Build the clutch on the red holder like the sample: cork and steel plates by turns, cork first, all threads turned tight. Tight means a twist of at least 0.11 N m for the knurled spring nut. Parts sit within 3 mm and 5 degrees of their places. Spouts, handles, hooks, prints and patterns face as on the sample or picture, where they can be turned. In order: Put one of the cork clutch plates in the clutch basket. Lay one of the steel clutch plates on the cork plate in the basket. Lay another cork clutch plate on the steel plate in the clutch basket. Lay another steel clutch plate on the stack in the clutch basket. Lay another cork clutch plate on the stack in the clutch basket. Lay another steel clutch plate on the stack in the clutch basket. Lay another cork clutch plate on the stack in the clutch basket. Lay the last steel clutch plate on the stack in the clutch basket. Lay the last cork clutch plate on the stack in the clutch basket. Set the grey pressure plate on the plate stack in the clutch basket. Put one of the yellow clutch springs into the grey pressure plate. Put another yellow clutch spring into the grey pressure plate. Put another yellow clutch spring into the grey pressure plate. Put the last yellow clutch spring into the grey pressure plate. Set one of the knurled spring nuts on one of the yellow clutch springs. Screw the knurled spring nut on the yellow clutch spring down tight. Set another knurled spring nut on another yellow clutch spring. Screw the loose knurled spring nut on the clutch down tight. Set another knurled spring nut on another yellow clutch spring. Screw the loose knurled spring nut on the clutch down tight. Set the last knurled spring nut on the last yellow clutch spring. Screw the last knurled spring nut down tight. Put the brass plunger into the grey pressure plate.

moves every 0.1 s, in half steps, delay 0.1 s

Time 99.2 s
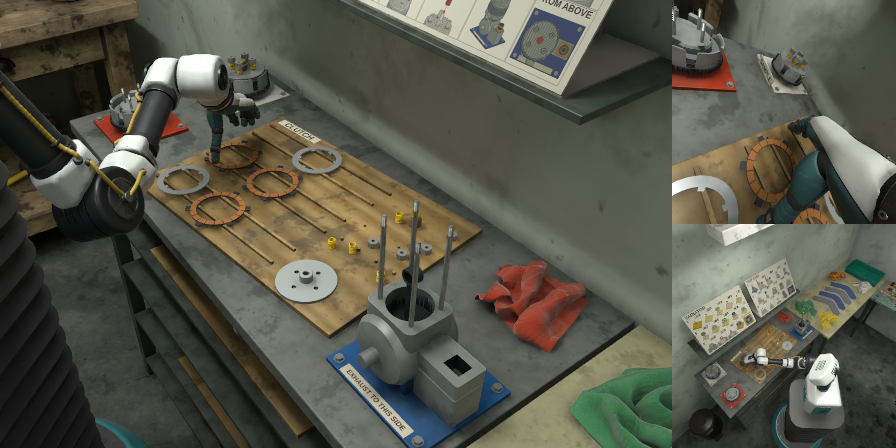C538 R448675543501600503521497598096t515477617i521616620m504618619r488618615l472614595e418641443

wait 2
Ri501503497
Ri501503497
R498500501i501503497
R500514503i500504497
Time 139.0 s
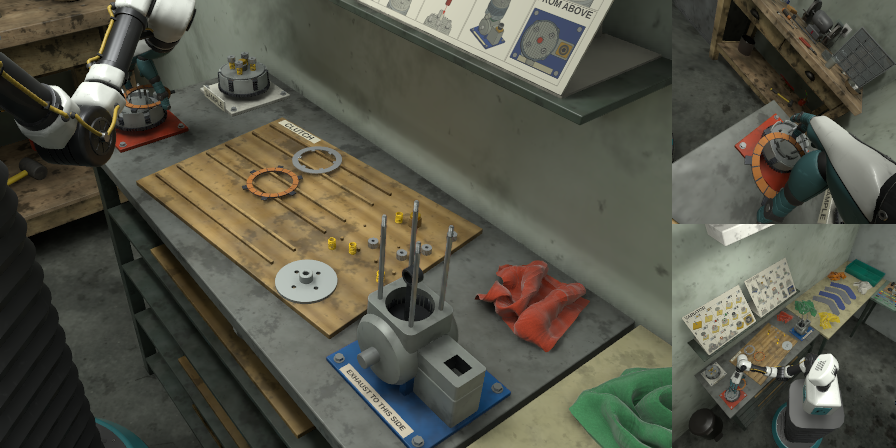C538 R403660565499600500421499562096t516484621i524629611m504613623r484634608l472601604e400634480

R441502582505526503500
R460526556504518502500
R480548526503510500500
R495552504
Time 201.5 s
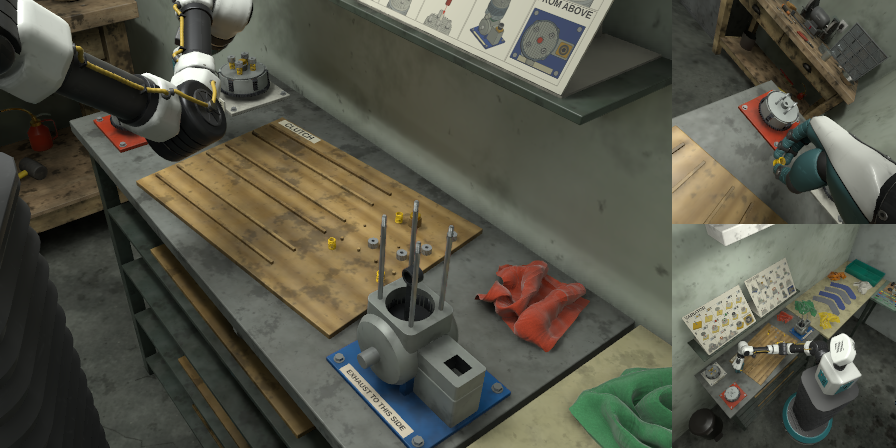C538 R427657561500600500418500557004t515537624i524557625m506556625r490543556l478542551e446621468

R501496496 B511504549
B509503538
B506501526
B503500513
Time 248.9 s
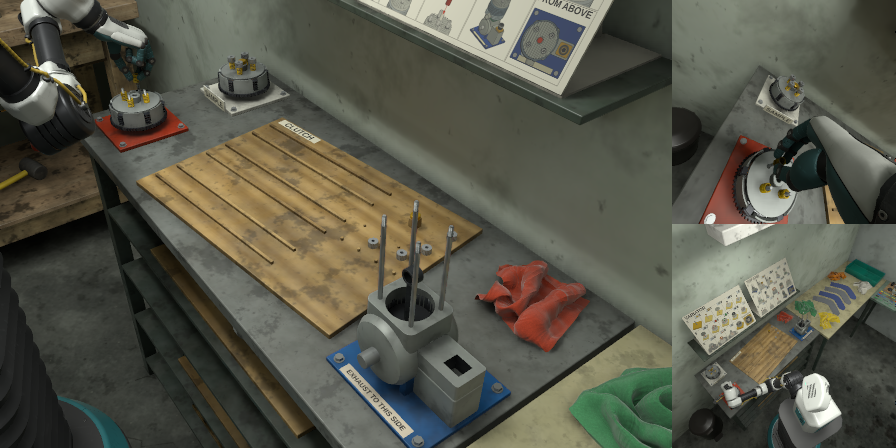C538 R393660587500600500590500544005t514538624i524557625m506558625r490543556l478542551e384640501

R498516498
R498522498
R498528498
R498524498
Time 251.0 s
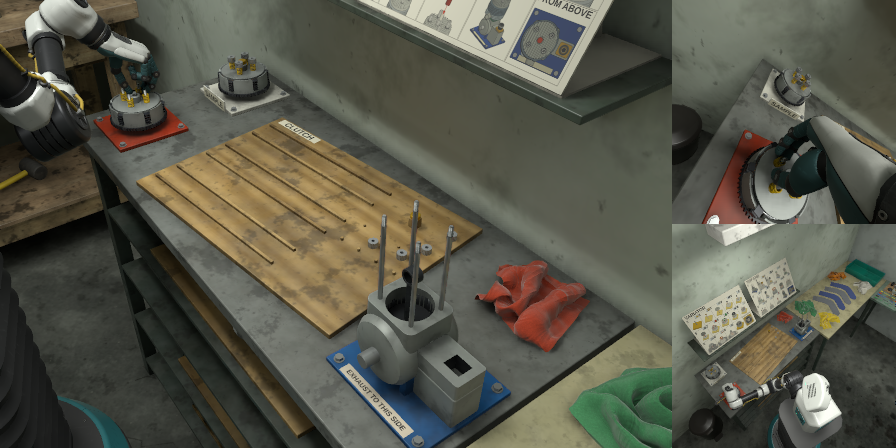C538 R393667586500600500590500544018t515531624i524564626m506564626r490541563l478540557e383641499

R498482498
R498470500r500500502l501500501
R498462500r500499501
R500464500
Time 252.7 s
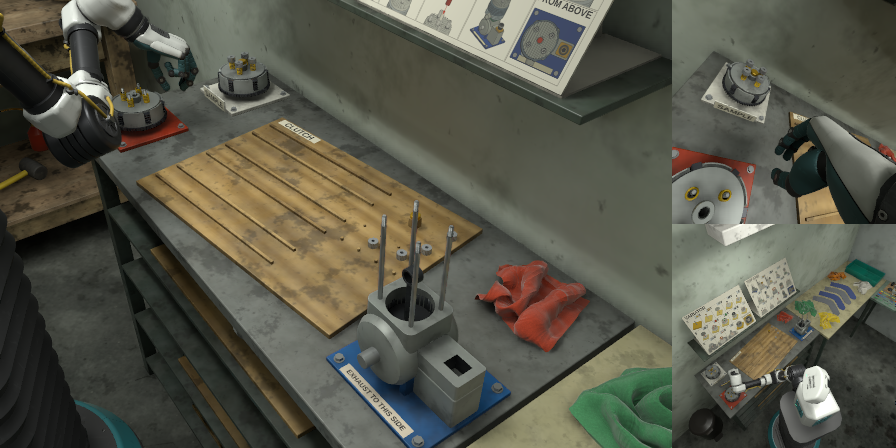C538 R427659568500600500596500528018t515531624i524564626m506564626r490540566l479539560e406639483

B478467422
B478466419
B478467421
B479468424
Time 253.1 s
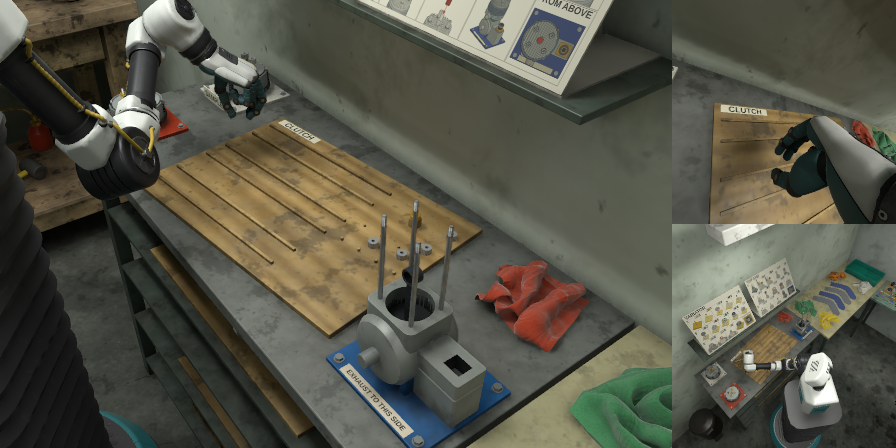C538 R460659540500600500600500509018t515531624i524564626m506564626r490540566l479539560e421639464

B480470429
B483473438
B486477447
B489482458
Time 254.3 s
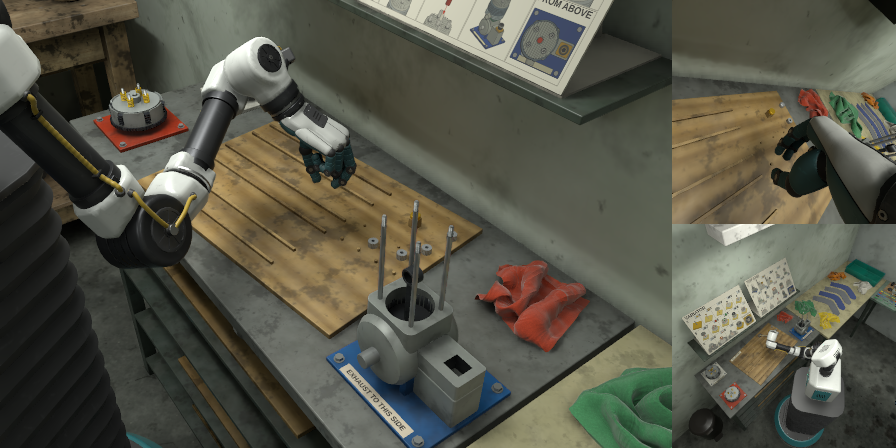C538 R498659487500600500598500479018t515531624i524564626m506564626r490540566l479539560e438639426

hold
hold
hold
R519496493500496500500t500496500i500504500m500504500
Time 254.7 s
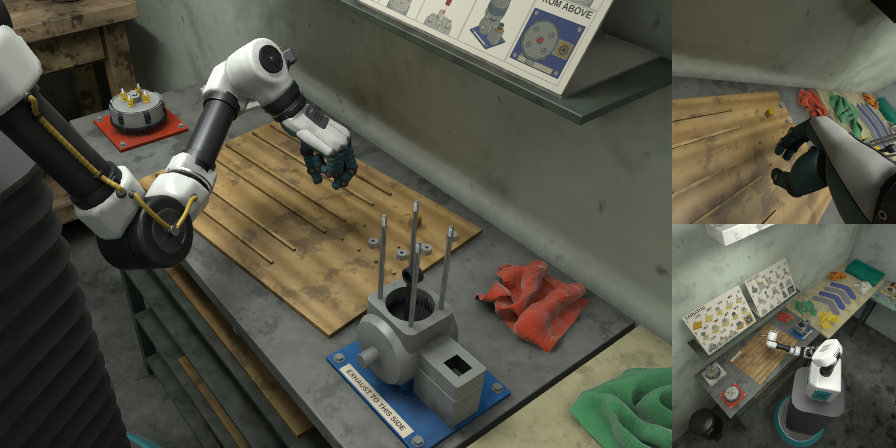C538 R499659487500600500598500479018t515531624i524564626m506564626r490540566l479539560e439639426

R546496482500490500500
R573498469500484500500t500496500
R588498463500480500500
R595500462501478499500
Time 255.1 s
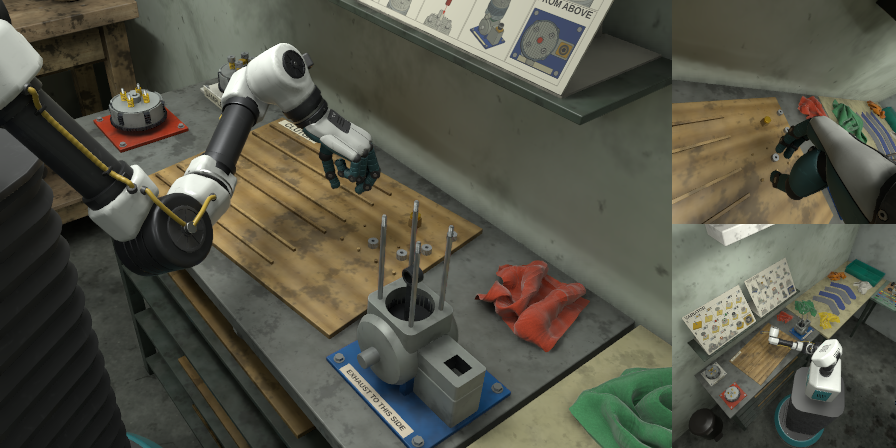C538 R510659482500600499599500487026t515527624i524567626m506567626r490540566l479539560e447635419

R594506463501480499500
R586528466501482499500
R577546470500482500500
R562552475500484500500
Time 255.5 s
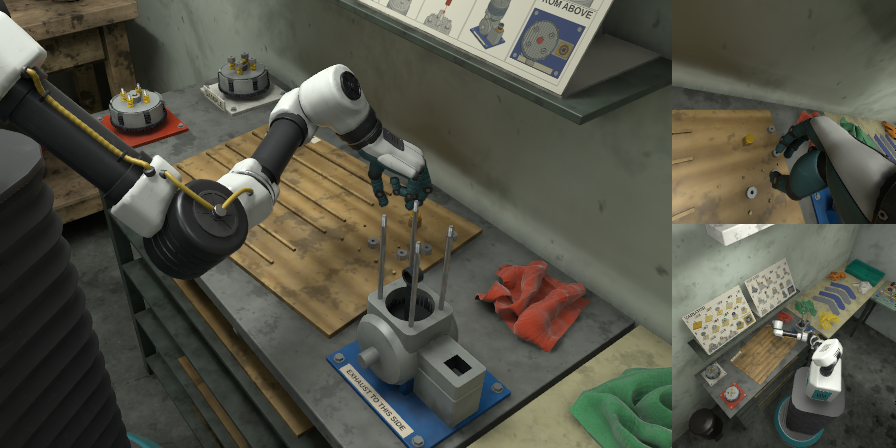C538 R529663475500600500600500501026t515526624i524568626m506568626r490540566l479539560e460622406

R553544480501488499500
R537530485501492499500
R522520490501494499500
hold
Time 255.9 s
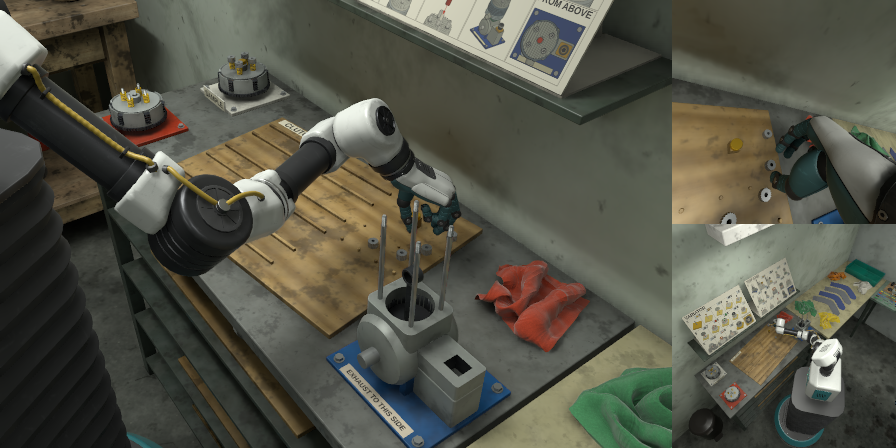C538 R540672471499600500600501510026t515526624i524568626m506568626r490540566l479539560e462620406

R499500499
hold
hold
R500512500499506499500
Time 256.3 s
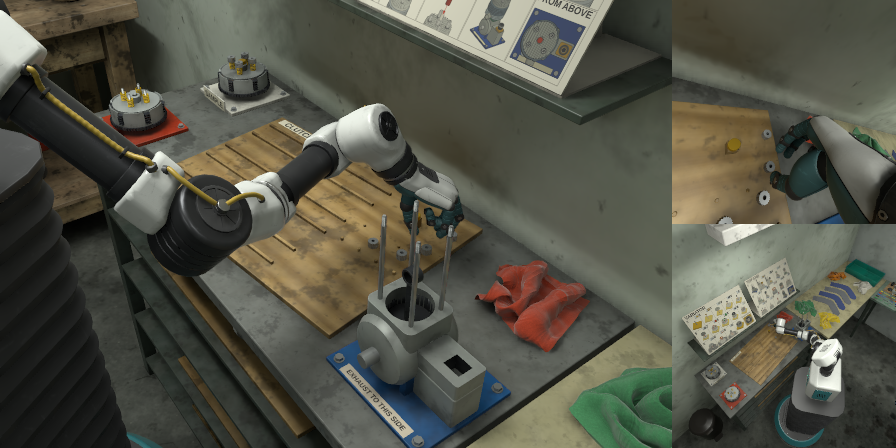C538 R540673470500600500599500510026t515526624i524568626m506568626r490540566l479539560e462621406

R501528499499510499500
R499534499500508500500
R497530500500504500500
R497524500
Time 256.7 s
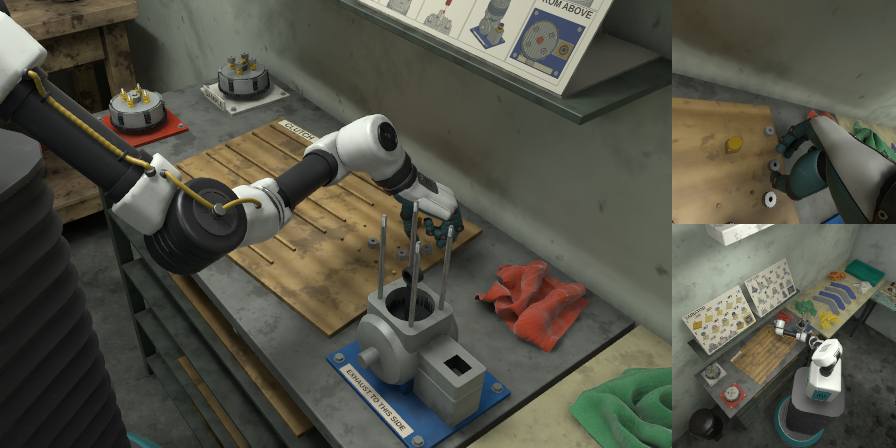C538 R540679470500600500600500505026t515526624i524568626m506568626r490540566l479539560e460624409

R497516500
hold
R497500500
hold
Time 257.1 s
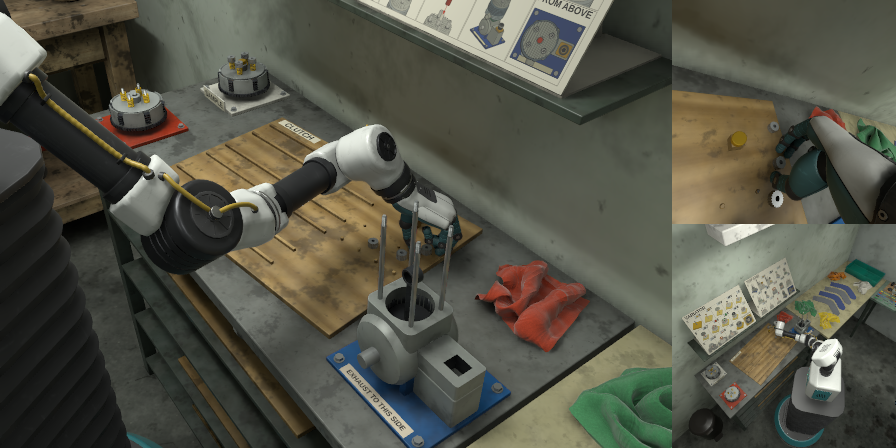C538 R540682470500600500600500505026t515526624i524567626m506568626r490540566l479539560e458626411

hold
Rt500505500i500494500m500494500
hold
Rt500505500i500493500m500494500
Rt500504500i500493499m500494499
Rt500504500i500493499m500494499
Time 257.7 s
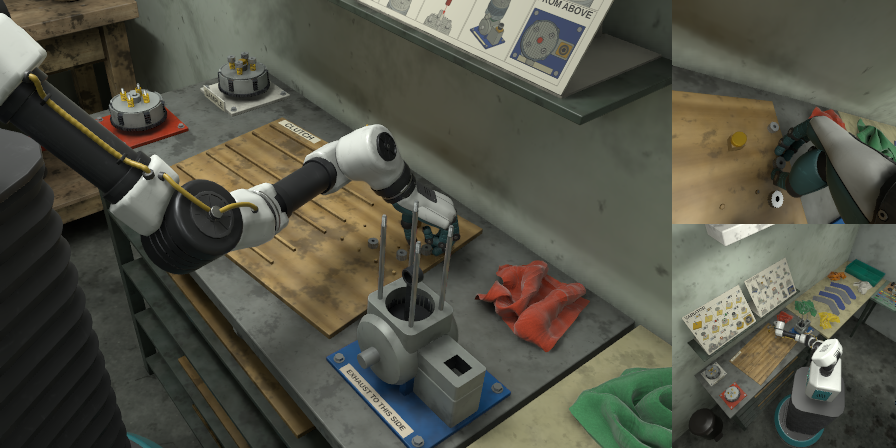C538 R540682470500600500600500505016t515531624i524562626m506562626r490540566l479539560e458626411

Rt500504500m500498500
Rt500503499i499499499m500499499
Rt501507497i499498499m500497498r500501498l500501498
Rt501511496i499496498m499494497r500500497l501500497
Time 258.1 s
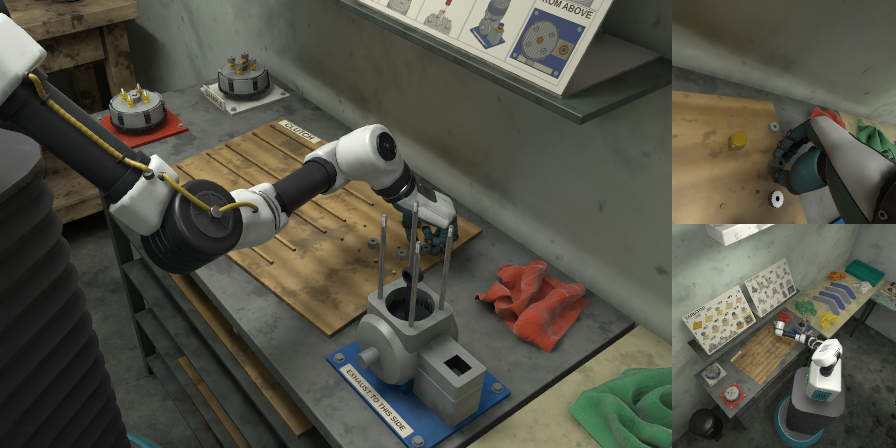C538 R540682470500600500600500505012t515532625i524558625m507560625r490540566l479539560e458626411

Rm499495498l501501497
Ri499495499m499494498r500500497l501501497
Rr500500497
Rm500495498l500500498
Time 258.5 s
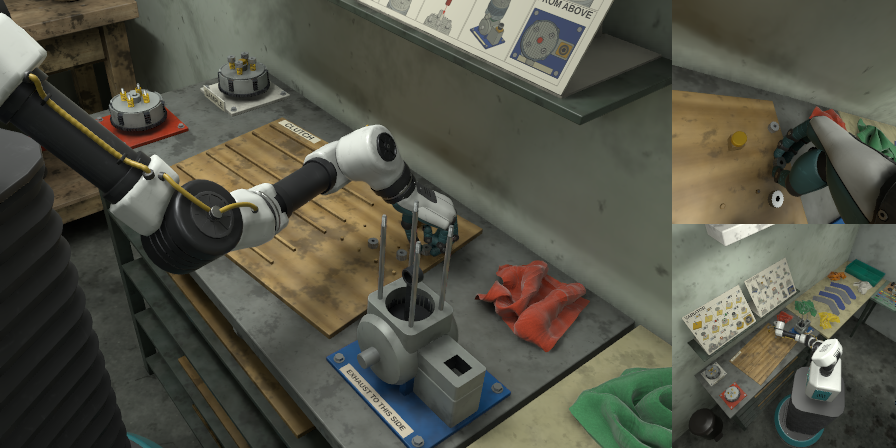C538 R540682470500600500600500505010t515534624i524558625m506559625r490540562l479540556e458626411

Ri499495498r500500497l500500498
hold
R497482500r500501497l500501498
R497458500
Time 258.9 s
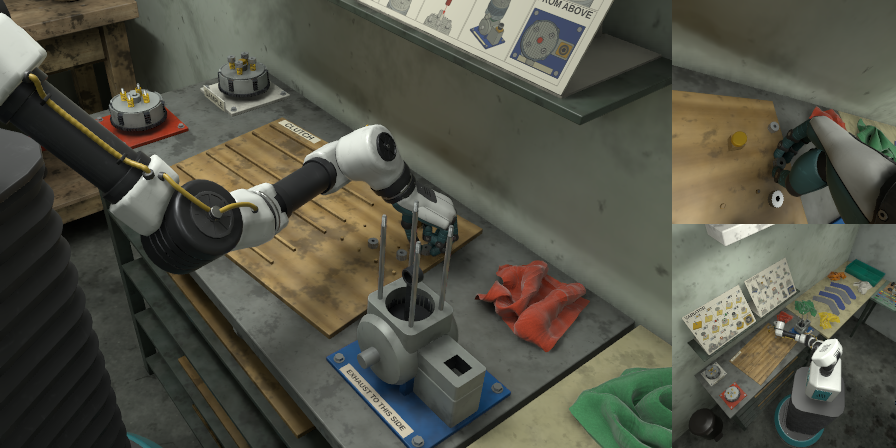C538 R540682470500600500600500505010t515533624i524557625m506559625r491540559l479540553e458625411

R492438506500492500500
R480438517500478500500r499501499l500501498
R470444524500468500500
R466452529500464500500
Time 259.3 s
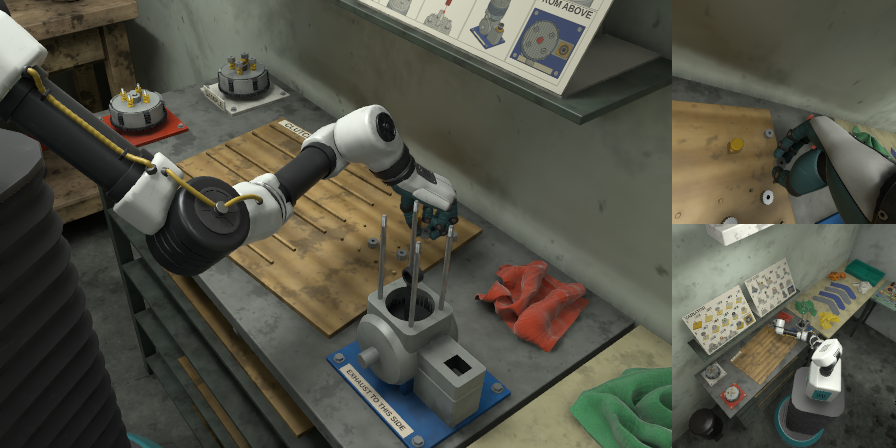C538 R539672472500600500599500512010t515533624i524557625m506559625r490541557l479541552e461621406

R465458530500462500500r500501499
R465464530500460500500
R465466530500460500500
R465470530500462500500
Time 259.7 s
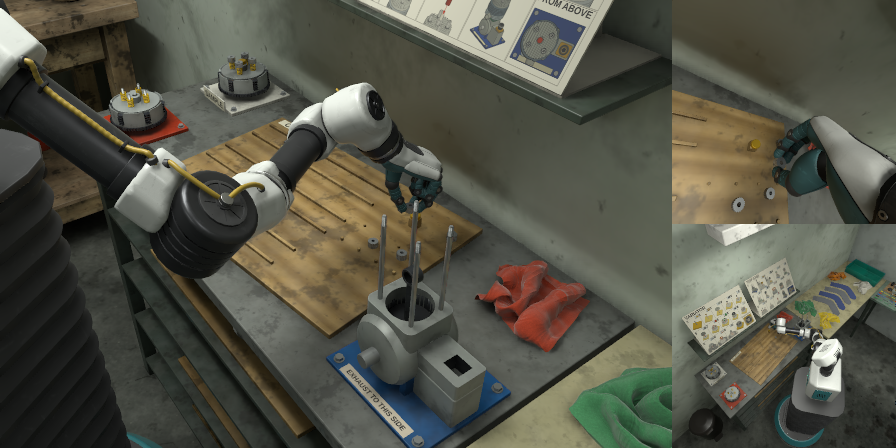C538 R532664478501600500593500538010t515533624i524557625m506559625r490542556l478542551e465615400

R465476530501462501500
R465482528500462503500
R465484530500462500500
R465490530500462500500
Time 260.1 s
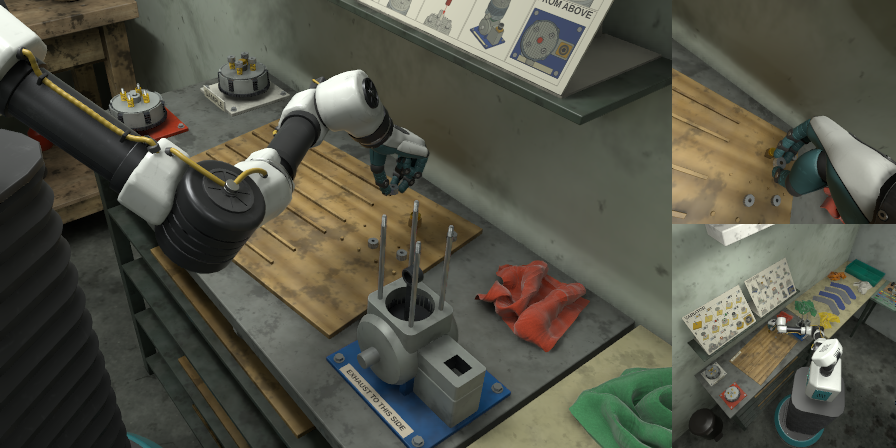C538 R525660484500600500579500562010t515533624i524557625m506559625r490542556l478542551e468610397

R467494532500462500500
R467494532500462500500
R465496530501462501500
R464498529501462501500
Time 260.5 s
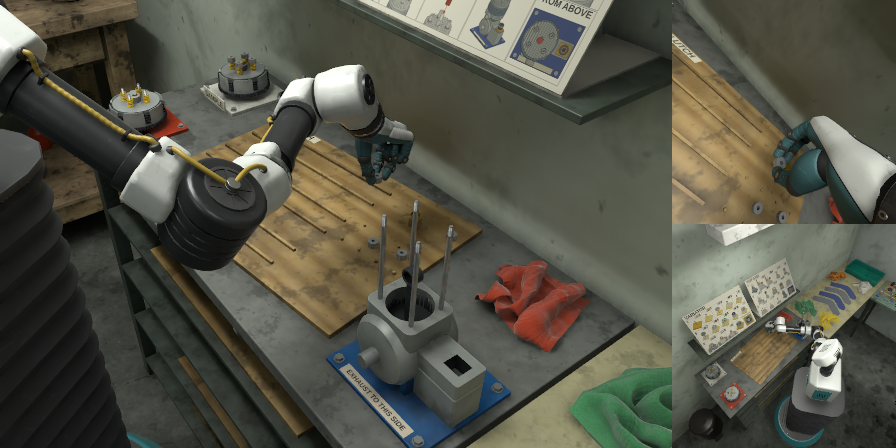C538 R518659491501600499556500583010t515533624i524557625m506559625r490542556l478542551e468611399

R465498530500462500500
R465498530500462500500
R465496530500462500500
R466496529500462500500
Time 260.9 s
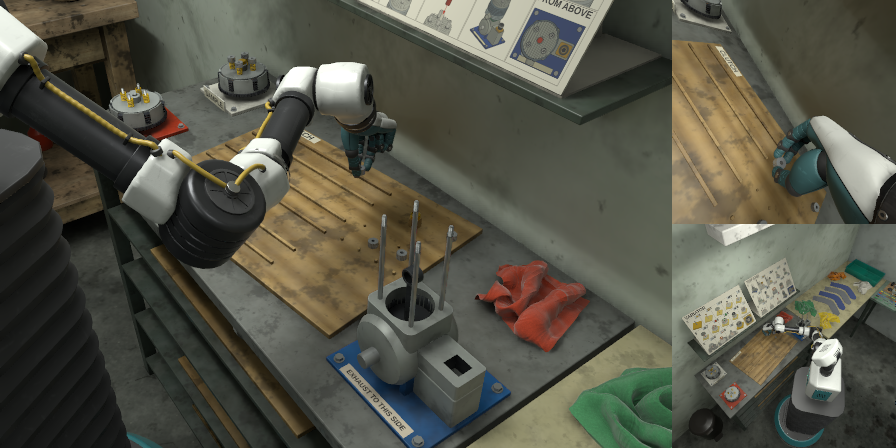C538 R511659497500600500532500595010t515533624i524557625m506559625r490542556l478542551e467614403

R470496524500468500500
R478496518500476500500
R485498511500486500500
hold
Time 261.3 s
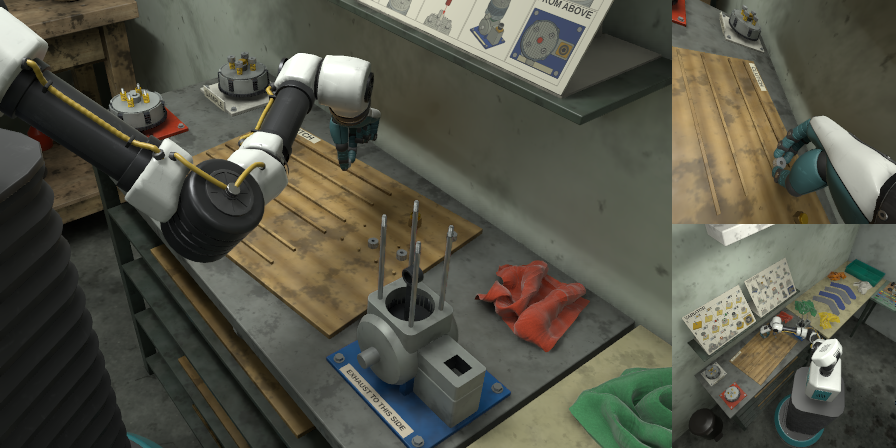C538 R506659501500600500513500599010t515533624i524557625m506559625r490542556l478542551e466616407

hold
Rt500509498r500501500
hold
hold
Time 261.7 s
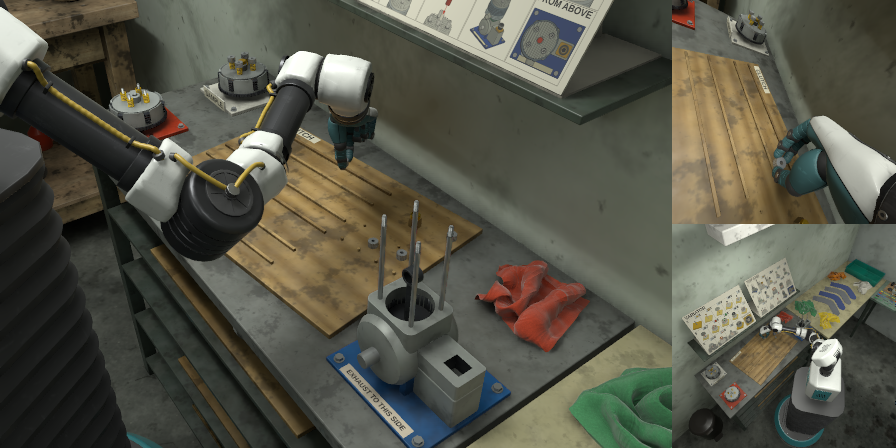C538 R505659502500600500510500599010t515533624i524557625m506559625r490543556l478542551e465617408

B500500501
B500504509
B500511523
B499519540
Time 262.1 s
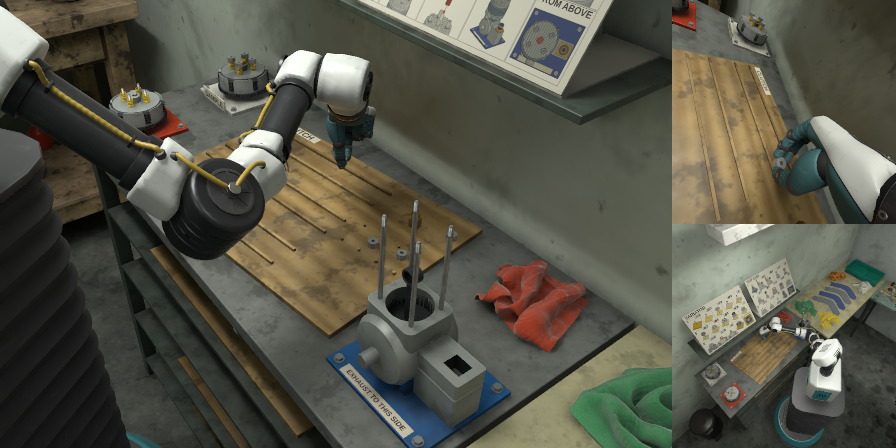C538 R504659504500600500509500600010t514533624i524557625m506559625r490543556l478542551e465617409

B499526555
B499531565
B498534571
B498533571
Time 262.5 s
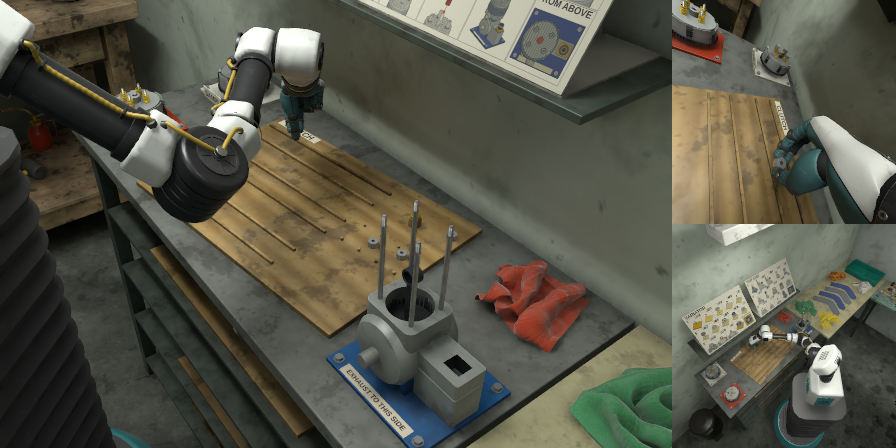C538 R479659531500600500492500600010t514533624i524557625m506559625r490543556l478542551e458617428

B498531568
B498528561
B499523549
Rt502510497i499496499 B500515533
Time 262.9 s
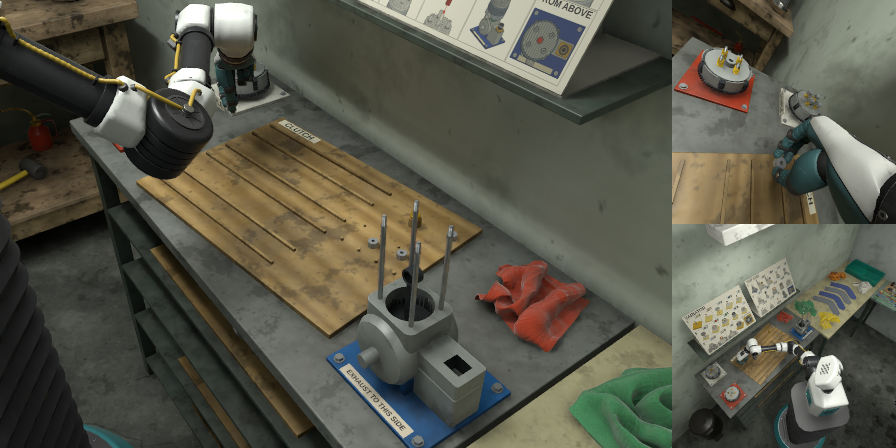C538 R446659555500600500474500596010t514533624i524557625m506559625r490543556l478542551e444617451

B500507516
hold
hold
hold
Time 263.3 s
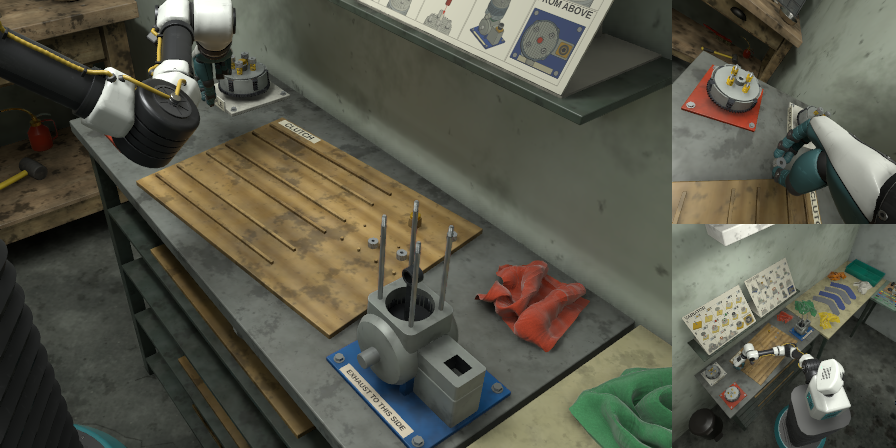C538 R438659560500600500470500595010t515533624i524558625m506559625r490543556l478542551e439617458

hold
hold
hold
hold
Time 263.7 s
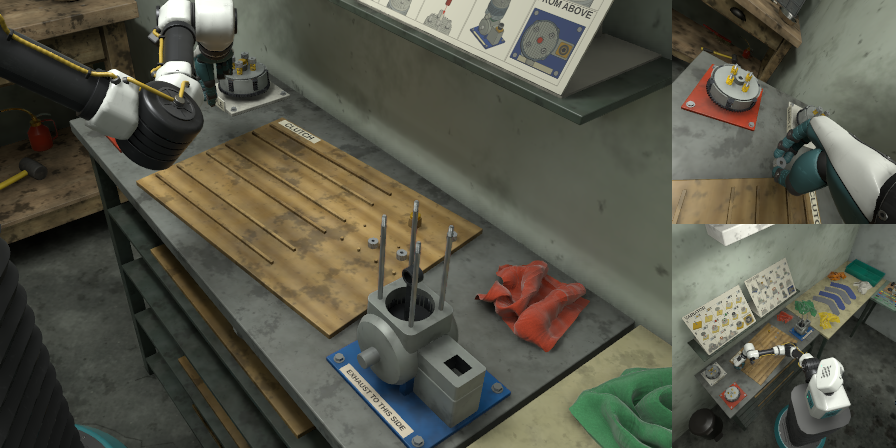C538 R438659559500600500470500595010t515533624i524558625m506559625r490543556l478542551e439617457

hold
hold
hold
R482496504500488500500
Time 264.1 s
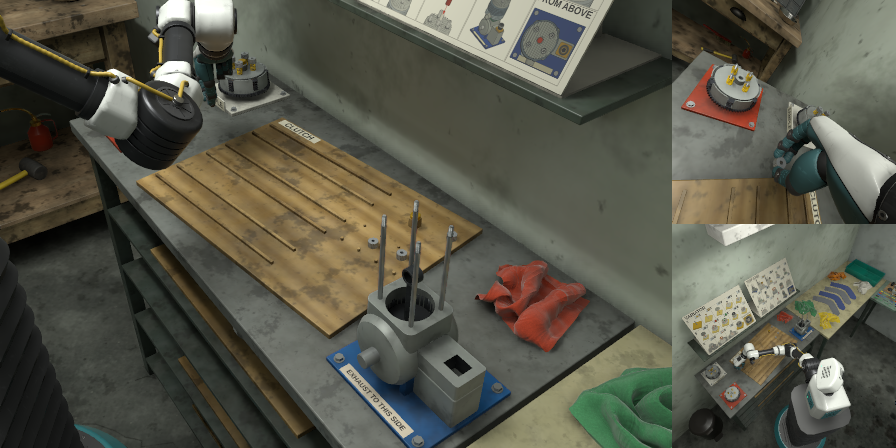C538 R438659559500600500470500595010t515533624i524558625m506559625r490543556l478542551e439617458

R467496509500474500500
R458496513500464500500
R456496514500462500500
R454496515500460500500
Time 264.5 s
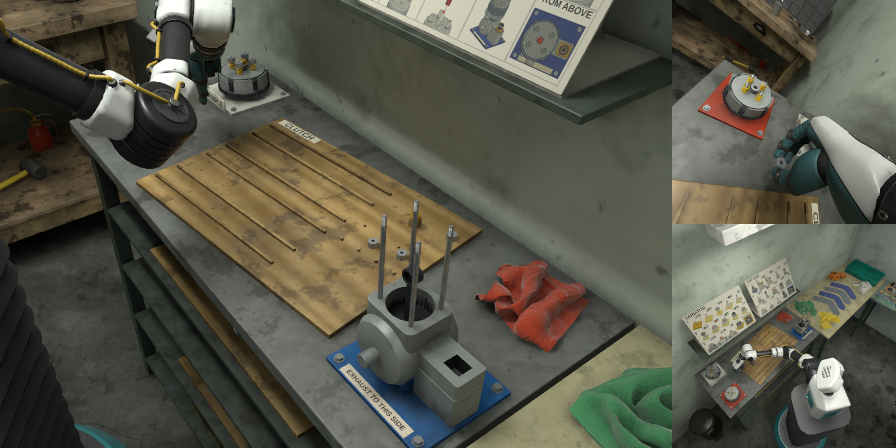C538 R431659562500600500449500586010t515533624i524558625m506559625r490543556l478542551e435620464

R455496512500460500500
R453496513500460500500
R453496513500462500500
R453496513500462500500
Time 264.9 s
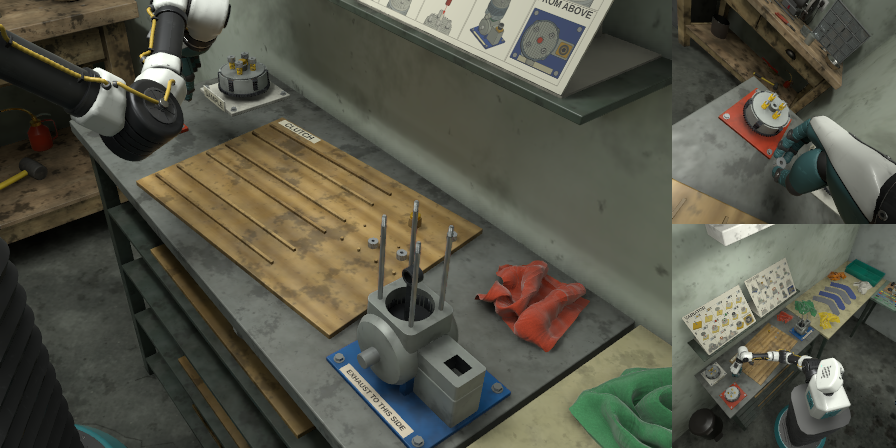C538 R423659564500600500430500571010t515533624i524558625m506559625r490543556l478542551e429622471

R456496514500462500500
R456496514500460500500
R455496512500460500500
R455496512500460500500
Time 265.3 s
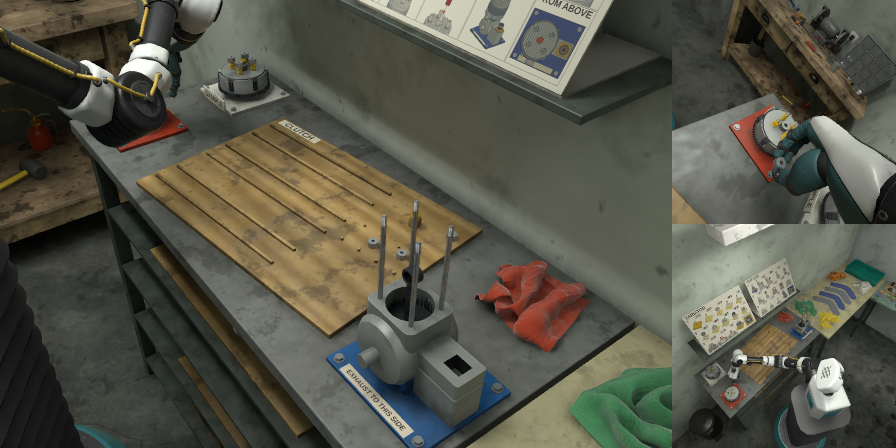C538 R413659568500600500411500545010t515533624i524558625m506559625r490543556l478542551e418624484

R453496513500462500500
R453496513500462500500
R455496512500462500500
R455494512500460500500
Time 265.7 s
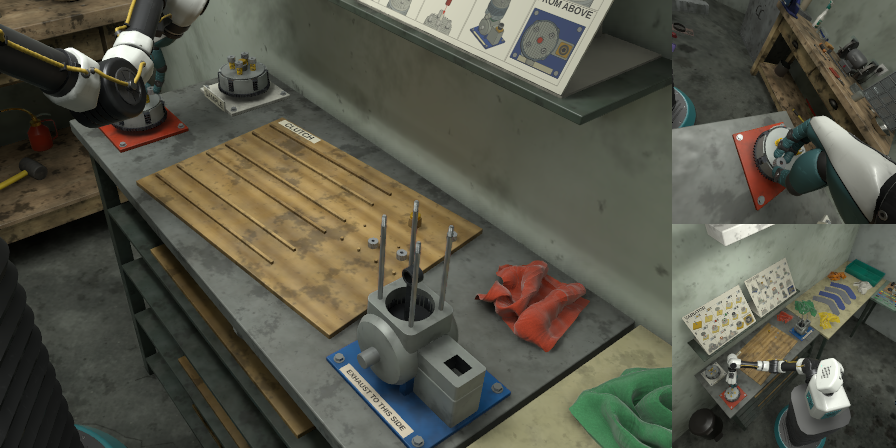C538 R405659571500600500403500522010t515533624i524558625m506559625r490543556l478542551e411622492

R455496512501460497500
R457496511501462497500
R459496510500464500500
R468500506500474500500
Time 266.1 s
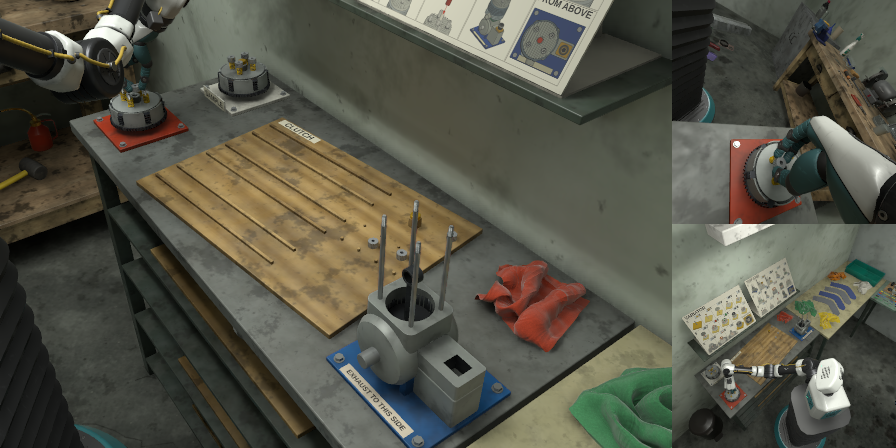C538 R395659574500600500400500491010t515534624i524558625m506559625r490543556l478542551e398616504

R479506503500484500500t500509497i499495498
R490504498
R495498498500498500500
R498498496
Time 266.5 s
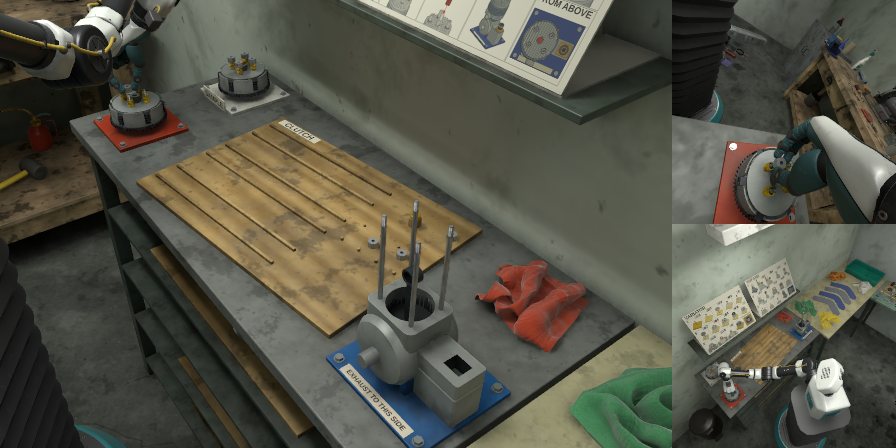C538 R392660575500600500401500484010t514533624i523557625m506559625r490543556l478542551e395614506

hold
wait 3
R500494496
hold
R498496496
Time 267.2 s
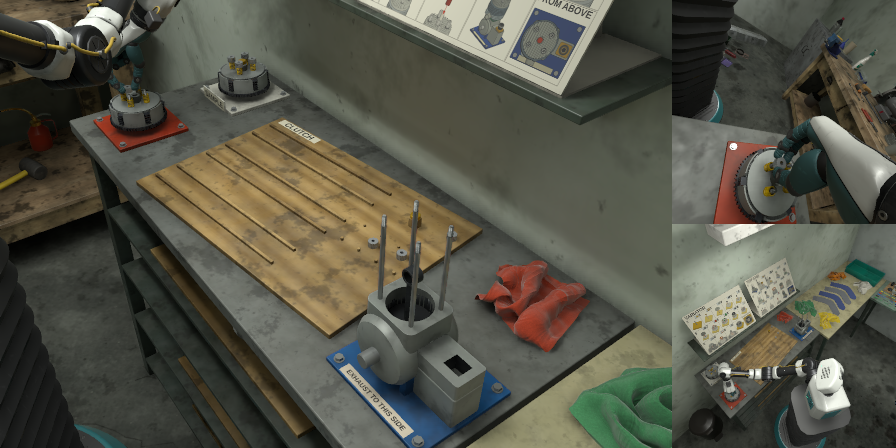C538 R393660574500600500401500484010t514533624i523557625m506559625r490543556l478542551e395614506

hold
hold
R496500497t502510497
R498504496
R497508495
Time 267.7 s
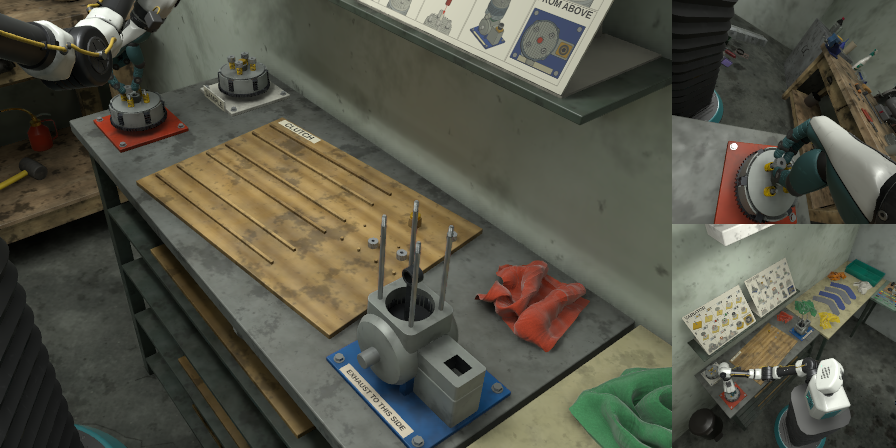C538 R392661574500600500401500484010t514533624i523557625m506559625r490543556l478542551e395614506

R498508496
R496508497
R497504499
hold
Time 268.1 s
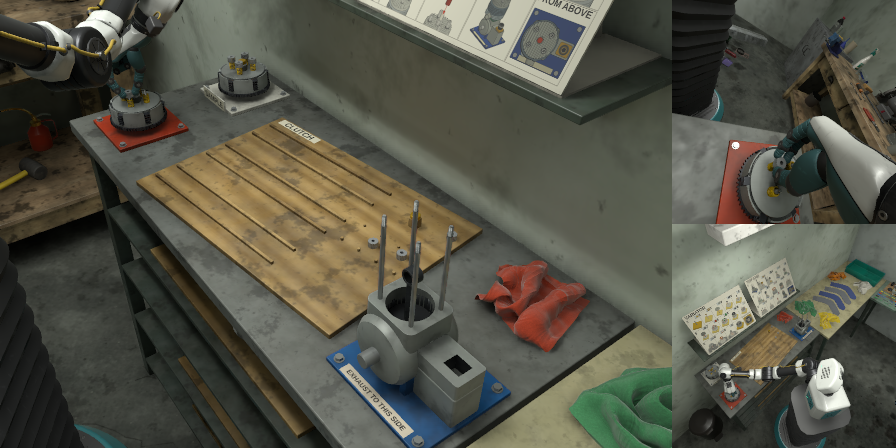C538 R392663574500600500401500484010t514533624i523557625m506559625r490543556l478542551e395615506

hold
hold
R499498498502536499500
R499498498502574499500
R498496496500598500500
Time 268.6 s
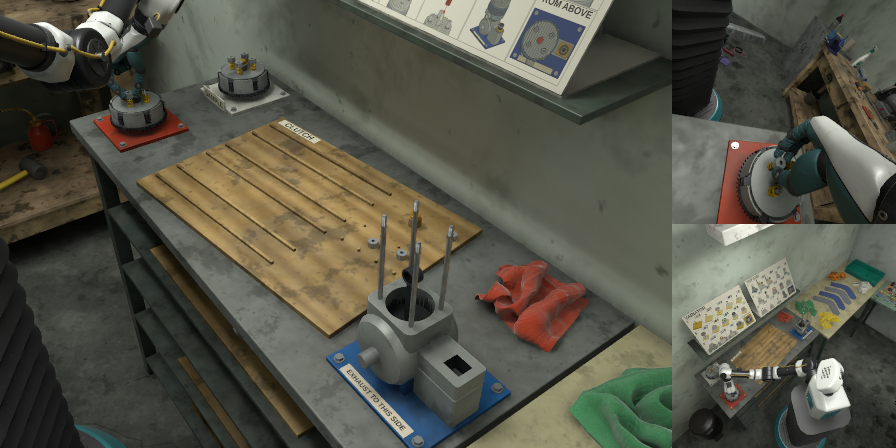C538 R393664574500600500400500492009t515534624i524558625m506558625r490543556l478542551e396617504

R498496496500608500500
R498498496500614500500
R496498497503616501500
R497496499501616502500
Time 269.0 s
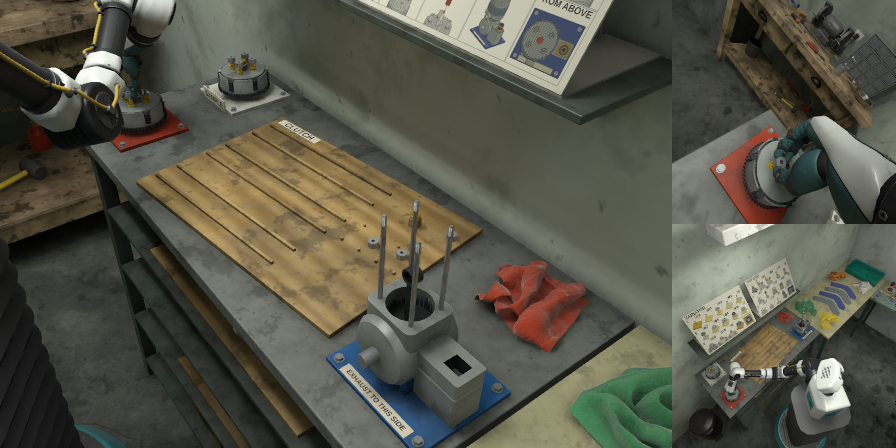C538 R393664574501600499421501561009t514534624i524558625m506559625r490543556l478542551e400632486

R497496499500614500500
R497498499499612498500
R499498498499612498500
R499498498499612498500
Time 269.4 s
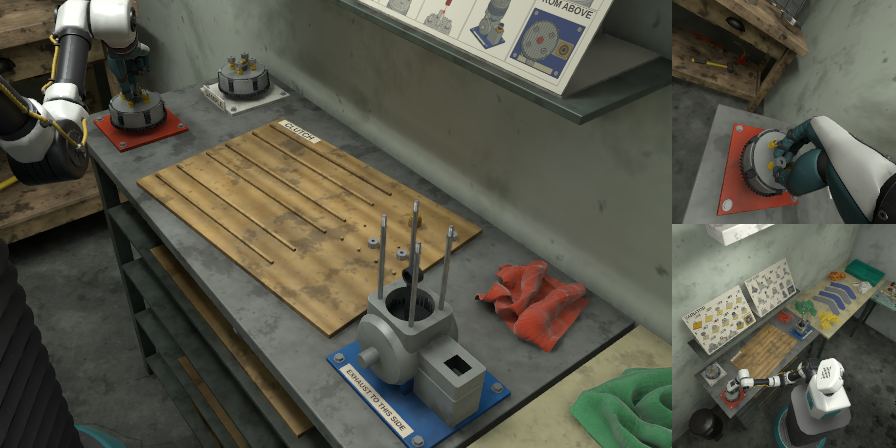C538 R392664574500600500491500600009t514534624i524558625m506559625r490543556l478542551e386641476

R499498498499616498500
R499496498499616498500
R499496498499618498500
R499498498499618498500
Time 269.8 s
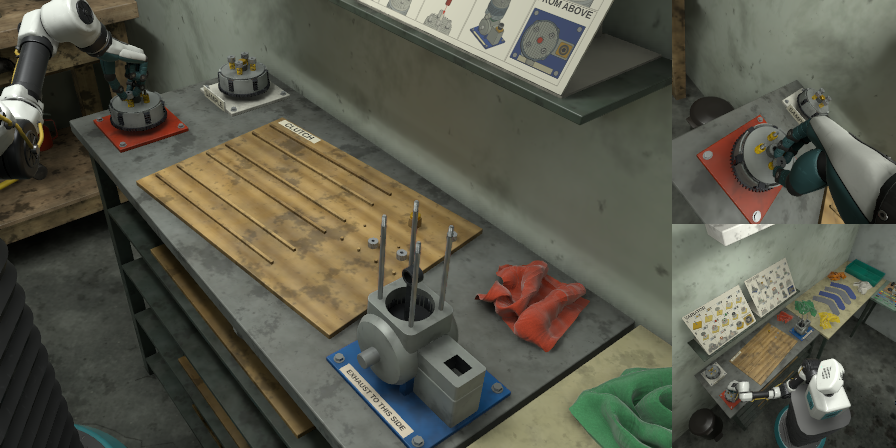C538 R392664574499600500566501576009t514534624i524558625m506559625r490543556l478542551e368639480

R499496498499618498500
R500496496500618500500
R500496496500614500500
R500496496499598498500
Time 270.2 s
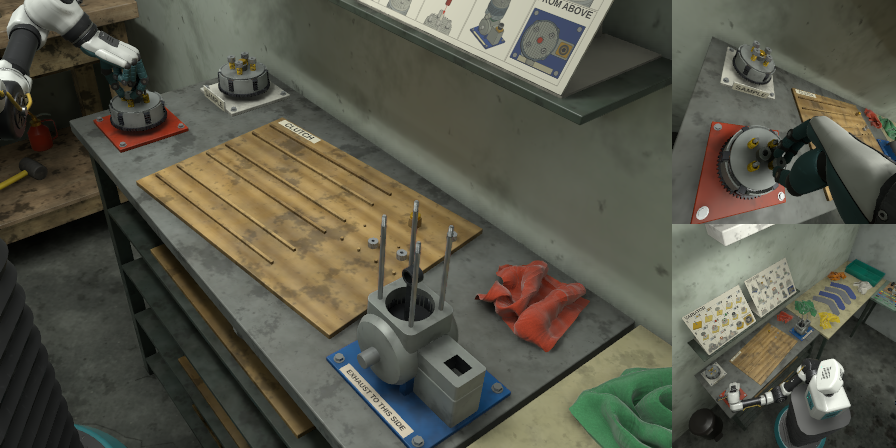C538 R392664574500600500600500501009t514534624i524558625m506558625r490543556l478542551e363628494

R500494496499558498500
hold
Rt503510497i499495498
R500496496500500500500
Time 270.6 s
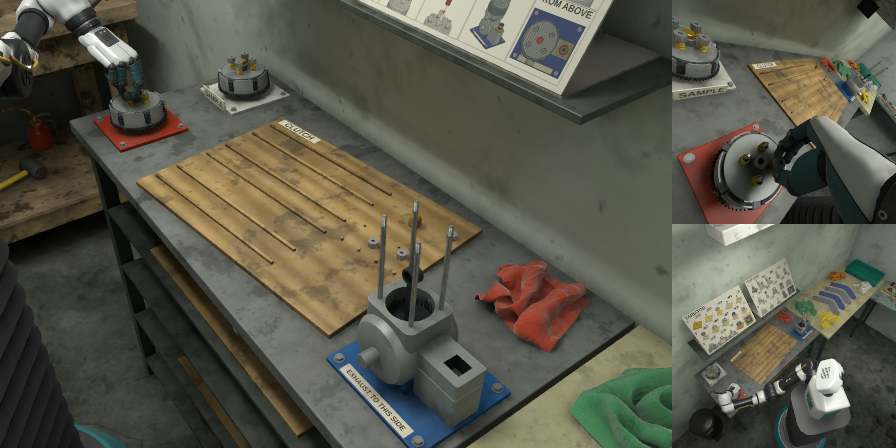C538 R392663574501600500590499457009t514533624i524557625m506558625r490543556l478542551e364618505

hold
R498496496
Rt501507498i499496499m500498499
Rt500502500i500499500m500499500
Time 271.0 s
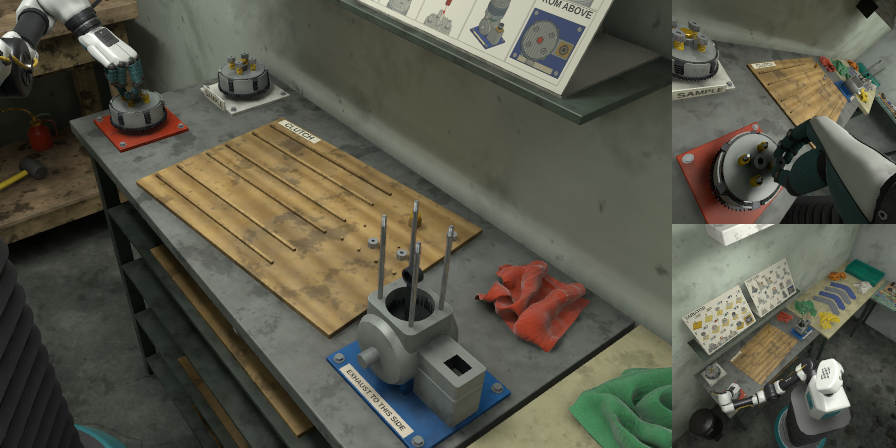C538 R392664574501600500590499456009t516533624i524558625m506558625r490543556l478542551e364618505

Rt500498500i500501500m500502500
Rt500497500i500503500m500503500
hold
hold
hold
